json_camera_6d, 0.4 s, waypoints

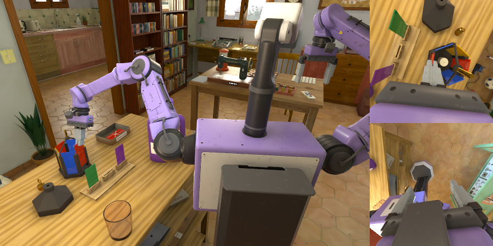R 480 -164 859, -1 88 48, 100 4 -6, 94. L -456 85 990, -10 98 15, -96 -13 24, 2. Base. Camera 706, 1 -88 -47
{"right": {"position": [0.480, -0.164, 0.859], "rotation": [0.069, -0.475, 0.877, 0.998, 0.043, -0.055], "gripper": 0.094}, "left": {"position": [-0.456, 0.085, 0.990], "rotation": [-0.252, 0.126, -0.959, -0.963, -0.134, 0.236], "gripper": 0.002}, "base": [0.000, 0.000, 0.000]}

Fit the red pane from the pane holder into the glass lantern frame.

{"right": {"position": [0.480, -0.163, 0.859], "rotation": [0.069, -0.475, 0.877, 0.998, 0.044, -0.055], "gripper": 0.094}, "left": {"position": [-0.457, 0.106, 1.001], "rotation": [-0.252, 0.128, -0.959, -0.962, -0.135, 0.235], "gripper": 0.000}, "base": [0.000, 0.000, 0.000]}
